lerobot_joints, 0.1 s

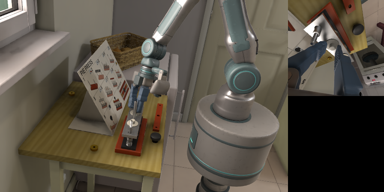R joints 0 18 137 52 27 -89, 421 89 116, 12 36 -93, -68 71 19, 27. Torso joints 170. Base. Camera 348 1070 710, 5 -88 -47, -99 -11 11
{"j1.pos": -0.2, "j2.pos": 18.2, "j3.pos": 136.8, "j4.pos": 51.9, "j5.pos": 26.9, "j6.pos": -88.7, "grip.pos": 30, "t1.pos": 170.4, "forward.pos": 0.0, "left.pos": 0.0, "turn_left.pos": 0.0}

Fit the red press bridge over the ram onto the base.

{"j1.pos": -0.2, "j2.pos": 13.9, "j3.pos": 137.4, "j4.pos": 45.8, "j5.pos": 29.2, "j6.pos": -83.0, "grip.pos": 30, "t1.pos": 170.5, "forward.pos": 0.1, "left.pos": 0.0, "turn_left.pos": 0.0}
